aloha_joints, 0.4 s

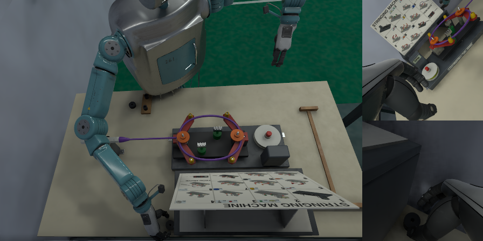R joints 58 51 -51 67 51 -42 58, 663 -426 43, 23 34 -91, 83 -56 0, 45, tips 15 17 125, 24 77 125, 6 76 125. L joints 102 85 -76 125 100 -65 -2, 427 300 265, 0 0 -100, -73 68 0, 37, tips 15 -21 124, 24 -72 125, 6 -73 125. Torso joints 248. Base. Camera 777 -336 972, -43 20 -88, 56 82 -9
[1.773, 1.485, -1.322, 2.183, 1.750, -1.142, -0.034, 0.38, 0.015, -0.021, 0.124, 0.024, -0.072, 0.125, 0.006, -0.073, 0.125, 1.013, 0.887, -0.897, 1.169, 0.888, -0.738, 1.017, 0.47, 0.015, 0.017, 0.125, 0.024, 0.077, 0.125, 0.006, 0.076, 0.125, 0.248, 0.000, 0.000, 0.000]

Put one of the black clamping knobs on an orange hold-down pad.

[1.776, 1.484, -1.320, 2.181, 1.753, -1.146, -0.034, 0.39, 0.015, -0.021, 0.124, 0.024, -0.072, 0.125, 0.006, -0.073, 0.125, 1.019, 0.841, -0.947, 1.094, 0.875, -0.675, 1.027, 0.47, 0.015, 0.017, 0.125, 0.024, 0.076, 0.125, 0.006, 0.077, 0.125, 0.247, 0.000, 0.000, 0.000]
